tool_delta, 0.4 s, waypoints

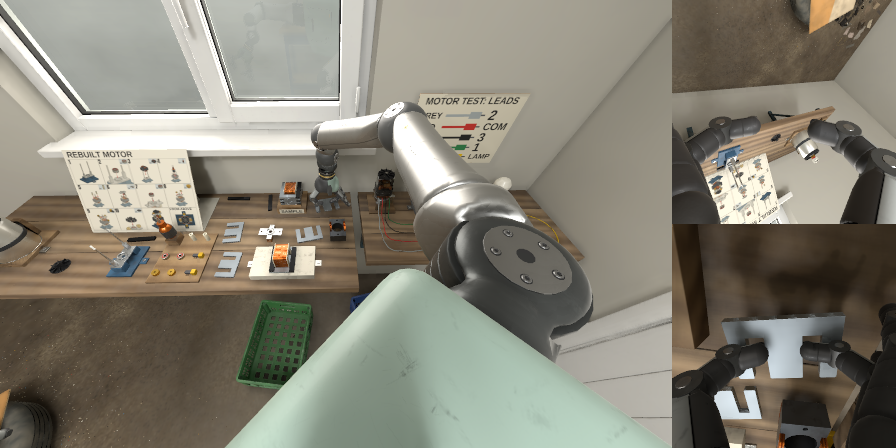R -38 641 671, -4 100 4, 97 3 25, 25, tips 0 -22 129, 23 85 141, 0 21 130, -23 89 140. L -641 479 -69, -60 77 21, -79 -54 -30, 38, tips 0 29 129, 23 -103 129, 0 -27 131, -23 -101 131. Base. Head -45 49. Camera 676, 0 75 66, 100 0 0

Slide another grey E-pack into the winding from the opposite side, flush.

R462456430509526542485t500514492i500493503m500480489r500500500 L501500499500500500501t500500500i500501500m500500500r500497497 B500500500
